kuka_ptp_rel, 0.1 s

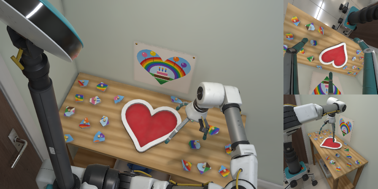R joints 25 117 -8 111 -51 86 113, 380 -370 260, 3 20 -98, 14 97 20, 175, tips 0 -96 200, 83 48 200, -83 48 200. Torso joints 254. Base. Camera -310 -299 1472, 56 9 -82, 19 -98 2

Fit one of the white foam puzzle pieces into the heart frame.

PTP_REL {A1 2.72, A2 -2.79, A3 -3.06, A4 0.31, A5 -0.71, A6 0.20, A7 0.85}
